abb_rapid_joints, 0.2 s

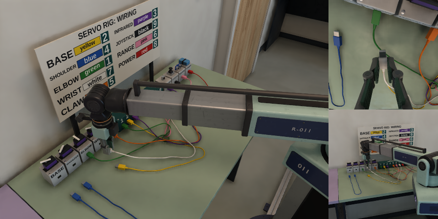R joints 48 86 144 143 0 -86 7, 552 -551 886, 0 0 -100, -81 -59 0, 15. Torso joints 672. Base. Camera 752 72 1608, -44 -62 -65, -82 58 1
MoveAbsJ [47.7,86.3,143.5,143.4,0.0,-86.5,6.5], vmax, fine, tool0;
g_MoveTo 14.8;
Set_torso [671.8];
Set_base [0.0,0.0,0.0];

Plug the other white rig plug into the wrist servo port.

MoveAbsJ [50.1,85.4,152.4,152.3,0.0,-85.6,14.6], vmax, fine, tool0;
g_MoveTo 0.0;
Set_base [-0.2,-0.1,0.0];
